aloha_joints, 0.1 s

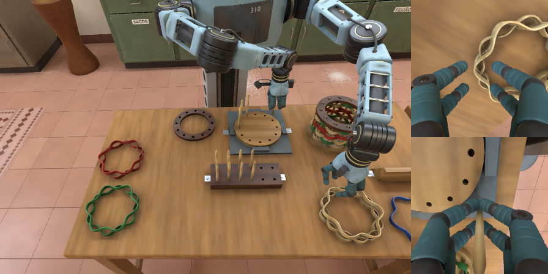R joints 96 -16 -112 105 -92 64 132, 223 127 60, 1 3 -100, -98 20 0, 0, tips 19 -5 130, 19 6 129, -19 6 130, -19 -6 130. L joints 87 16 -107 47 -80 75 48, 612 165 77, 0 0 -100, 95 32 0, 31, tips 19 24 131, 19 -23 131, -19 -23 131, -19 23 131. Torso joints 724. Base. Camera 894 -263 742, -64 9 -76, 20 98 -5
[1.523, 0.287, -1.865, 0.824, -1.391, 1.315, 0.842, 0.28, 0.019, 0.024, 0.131, 0.019, -0.023, 0.131, -0.019, -0.023, 0.131, -0.019, 0.023, 0.131, 1.670, -0.271, -1.960, 1.824, -1.614, 1.121, 2.298, 0.00, 0.019, -0.005, 0.130, 0.019, 0.006, 0.129, -0.019, 0.006, 0.130, -0.019, -0.006, 0.130, 0.724, 0.000, 0.000, 0.000]

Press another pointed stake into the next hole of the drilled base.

[1.523, 0.287, -1.865, 0.824, -1.391, 1.315, 0.842, 0.28, 0.019, 0.023, 0.131, 0.019, -0.024, 0.131, -0.019, -0.024, 0.131, -0.019, 0.024, 0.131, 1.666, -0.274, -1.965, 1.821, -1.618, 1.118, 2.299, 0.00, 0.019, 0.000, 0.127, 0.019, -0.003, 0.125, -0.019, -0.005, 0.124, -0.019, 0.005, 0.125, 0.724, 0.000, 0.000, 0.000]
